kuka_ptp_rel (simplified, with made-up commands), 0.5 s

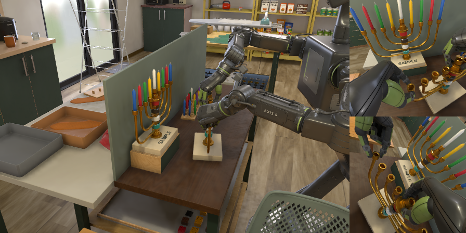R joints 96 20 -94 102 -117 68 -116, 495 35 1032, -1 -1 -100, 91 42 -1, 17, tips 13 31 124, 24 63 125, 6 64 125, -10 42 57, -22 41 51. L joints 77 66 -77 108 88 -46 41, 505 198 1031, -9 -50 -86, -99 17 0, 6, tips 15 -31 124, 16 -60 126, 7 -45 63, -10 -43 56, -22 -42 51. Torso joints 454. Base. Camera 571 1166 1542, 6 -89 -45, -100 -6 0

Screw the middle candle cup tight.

R: PTP_REL {A1 0.83, A2 -5.42, A3 -0.77, A4 -1.31, A5 -2.98, A6 12.63, A7 20.99}
R: GRIP(1.9)
R: SET_thumb({thumb_x 3.1, thumb_y 9.3, thumb_z -5.8})
R: SET_index({index_x -0.4, index_y -4.3, index_z -2.5})
R: SET_middle({middle_x -0.7, middle_y -4.6, middle_z -2.9})
R: SET_ring({ring_x -0.1, ring_y 1.1, ring_z -0.1})
L: PTP_REL {A1 0.03, A2 -0.05, A3 -0.01, A4 0.03, A5 -0.09, A6 -0.03, A7 0.12}
L: GRIP(0.0)
